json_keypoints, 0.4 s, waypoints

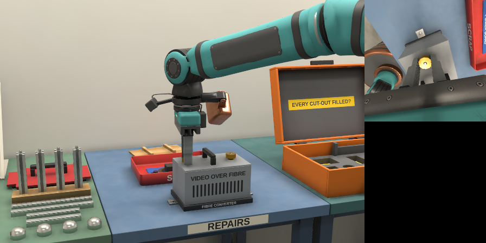R 589 171 114, 0 -1 -100, 95 -32 0, 23. Camera -357 670 454, 87 -45 -23, -46 -89 0
{"arm": {"points": [588.9, 171.3, 234.1, 568.6, 177.6, 114.1, 609.3, 163.6, 114.2]}}

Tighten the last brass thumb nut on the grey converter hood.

{"arm": {"points": [589.1, 171.5, 233.9, 579.8, 174.9, 113.9, 598.0, 166.6, 114.0]}}
